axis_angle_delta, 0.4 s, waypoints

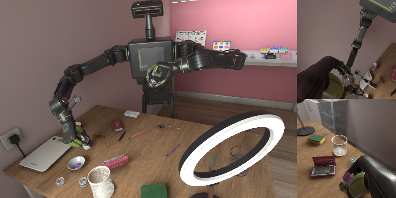R 609 -269 103, -18 49 -85, 98 12 -13, 2, tips 17 30 123, 17 48 124, 6 46 61, -10 43 56, -22 42 51. L 441 35 325, 18 -67 -73, 35 73 -58, 22, tips 14 -28 124, 23 -64 125, 6 -64 125, -10 -43 56, -22 -42 51. Base. Camera 1202 111 621, -89 -12 -45, -10 99 -8

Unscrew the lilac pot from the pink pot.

right position: 4.3 -6.9 -4.0; rotation: 0.02 -0.43 -0.90 8.2; gripper: 0.0; thumb: 0.2 3.0 -1.1; index: 0.5 -2.5 -1.4; middle: 0.0 -0.1 0.2; ring: 0.0 0.0 0.1; little: 0.0 0.0 0.0
left position: 0.0 0.0 0.0; rotation: -0.99 -0.02 -0.10 0.1; gripper: 0.6; thumb: 0.3 -2.3 -0.8; index: -0.2 1.2 -0.4; middle: 0.0 1.1 -0.5; ring: 0.0 0.0 0.0; little: 0.1 0.0 0.0
base: 0.0 0.0 0.0
